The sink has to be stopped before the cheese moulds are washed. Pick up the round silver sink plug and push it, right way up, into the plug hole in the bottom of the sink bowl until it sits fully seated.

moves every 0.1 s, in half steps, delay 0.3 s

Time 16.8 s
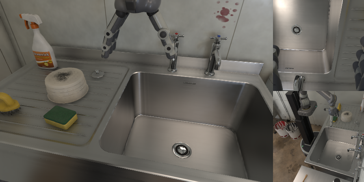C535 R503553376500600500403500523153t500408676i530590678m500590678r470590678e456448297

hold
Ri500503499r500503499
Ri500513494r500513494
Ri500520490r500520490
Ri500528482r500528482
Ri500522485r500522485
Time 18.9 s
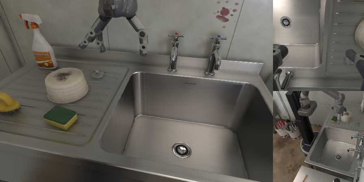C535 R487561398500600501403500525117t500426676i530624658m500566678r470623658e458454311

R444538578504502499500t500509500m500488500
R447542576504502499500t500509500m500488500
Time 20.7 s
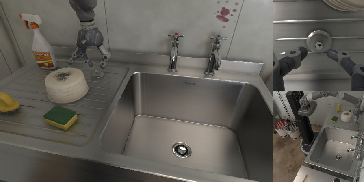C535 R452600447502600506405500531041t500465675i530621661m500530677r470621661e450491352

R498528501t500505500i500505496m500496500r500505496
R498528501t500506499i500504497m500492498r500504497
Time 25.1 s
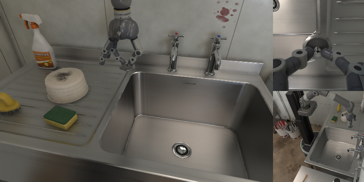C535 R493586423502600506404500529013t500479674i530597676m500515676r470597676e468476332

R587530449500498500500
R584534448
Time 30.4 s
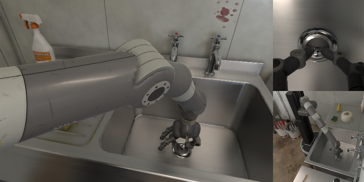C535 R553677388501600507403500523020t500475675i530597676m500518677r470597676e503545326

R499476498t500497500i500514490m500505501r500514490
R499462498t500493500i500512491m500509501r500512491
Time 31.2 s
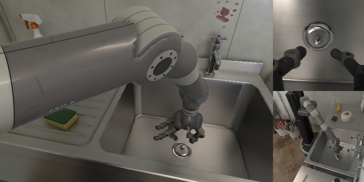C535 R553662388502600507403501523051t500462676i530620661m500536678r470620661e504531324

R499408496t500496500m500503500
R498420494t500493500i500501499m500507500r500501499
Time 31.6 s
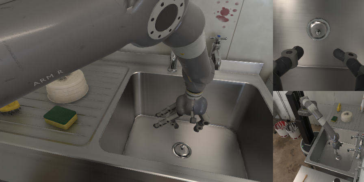C535 R553639386502600507403501523064t500456676i530624658m500543678r470624658e503509320

R499474498t500494500
R499488498
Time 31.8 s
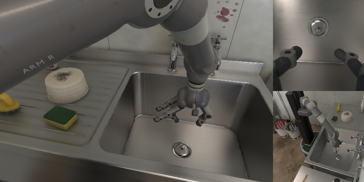C535 R552633385502600507403501523068t500454676i530623658m500545678r470623658e502505319

hold
hold
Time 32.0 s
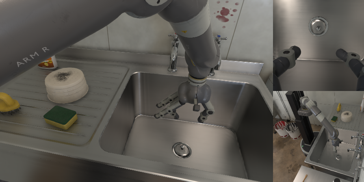C535 R552628385502600507403500523074t500451676i530623658m500548678r470623658e501502318

hold
hold
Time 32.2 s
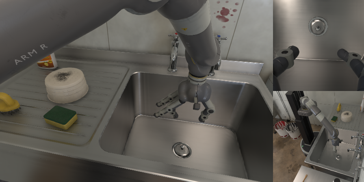C535 R552627385502600507403500523079t500448676i530623658m500550678r470623658e501501317

hold
hold
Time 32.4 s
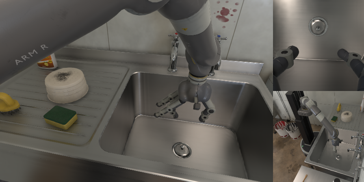C535 R552627385502600507403500523079t500448676i530623658m500550678r470623658e501501317

hold
hold
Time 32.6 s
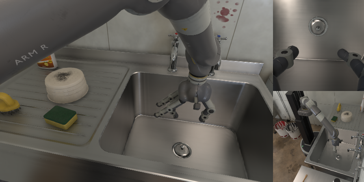C535 R552627385502600507403500523079t500447676i530623658m500550678r470623658e501501318

hold
hold
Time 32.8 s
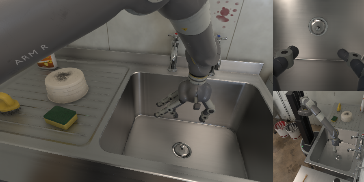C535 R552627385502600507403500523079t500447676i530623658m500550678r470623658e501501318

done
